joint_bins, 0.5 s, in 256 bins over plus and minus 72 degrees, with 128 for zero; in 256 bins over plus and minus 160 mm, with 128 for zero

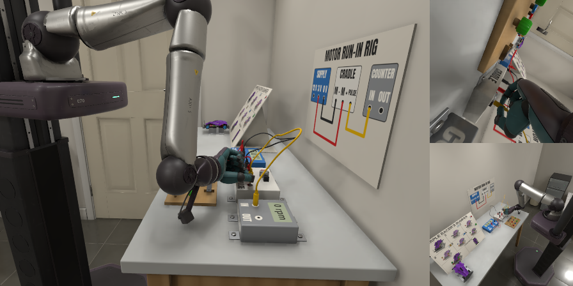R joints -7 81 -25 95 -63 -99 -70, 558 92 69, 86 47 -20, -49 87 -5, 0, tips 18 36 107, 19 55 108, 7 45 63, -10 43 56, -22 42 50. Torso joints 781. Base. Camera 628 -470 315, -28 92 -28, 95 30 1

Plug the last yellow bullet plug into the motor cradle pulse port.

129 131 129 125 129 128 127 0 128 128 128 128 128 128 128 128 128 128 128 128 128 128 128 128 128 128 128
